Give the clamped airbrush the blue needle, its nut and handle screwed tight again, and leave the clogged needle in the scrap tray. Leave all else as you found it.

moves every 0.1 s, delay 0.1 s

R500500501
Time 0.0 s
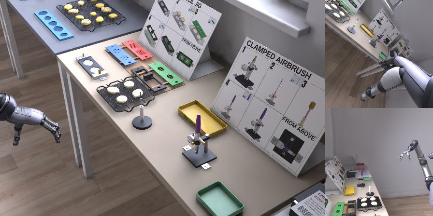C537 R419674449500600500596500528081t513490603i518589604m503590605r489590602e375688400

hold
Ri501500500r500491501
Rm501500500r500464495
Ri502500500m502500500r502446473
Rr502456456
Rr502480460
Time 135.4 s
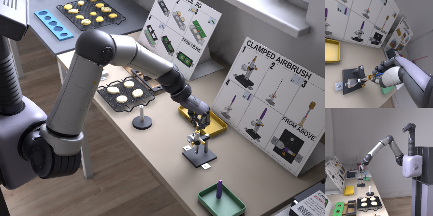C537 R526707502501600501585500448003t513530605i520545605m505545605r492536547e461623471

R499500501500569501500i500498499m500498499
R499500501500567501500t501507498i500499499m500499499
R499500501500561501500t501501500i500499500m500499500
R499500501500545501500t501499500i500501500m500501500
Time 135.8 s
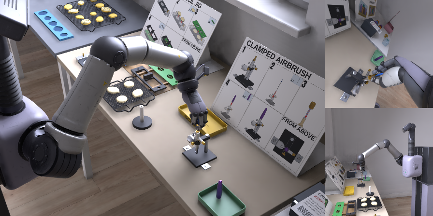C537 R526707502501600500521500402003t512530605i520545605m505547605r492536547e468635480

R499500501500512501500t501497500i500502500m500501500e509509501
R499500501500479501500t500496500i500504500m500503499
R498499501500454500500t500495500i500506500m500505499r500500501
R498499500500442500500t500497500m500505500r500499504e475466483
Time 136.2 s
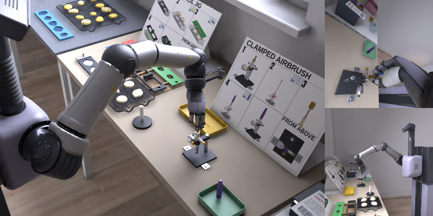C537 R526707502500600500511500401009t512527605i520548605m505549605r492536547e468634480

R497499500500437500500t500499500i500504501r500498505
R497499500500435500500r500498506e480466469
R497499500500435500500i500501500
R497499501500435500500r500500503e492475460
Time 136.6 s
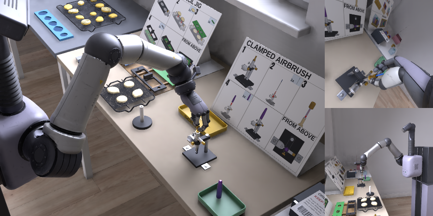C537 R526707502500600500576500435016t512525605i520553606m505553605r492534553e461622470

R498499501500435500500
R498499501500435500500
R498500500500435500500r500500501e521492442
R497500500500436500500
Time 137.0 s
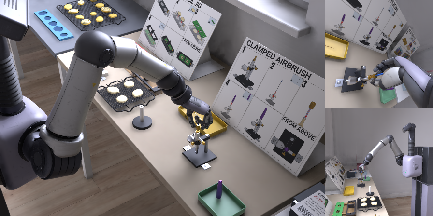C537 R526707502500600499600500507016t512525605i520553605m505553605r492534555e462617454

R498500500501439500500
R499500500501442500500
R500499500501444499500
R500499499500445499500e554581426
